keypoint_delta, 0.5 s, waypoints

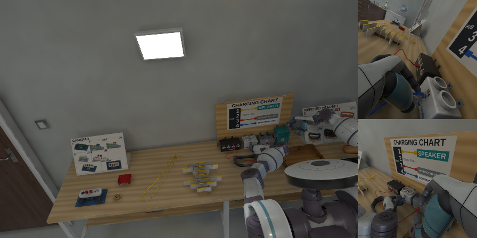R 679 1151 1345, -53 82 -20, -48 -10 87, 12, tips 24 35 133, 26 81 136, 9 54 92. L 432 1335 1433, -22 53 82, 96 -1 27, 0, tips 19 -44 152, 25 -71 155, 8 -56 79. Base. Camera 2186, -7 57 82, 99 12 0

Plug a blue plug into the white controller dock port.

R500501501501501496497500503t500500500i500500500m500500500 L499501496501501501501501501t505481494i503521491m500501500 B500500499
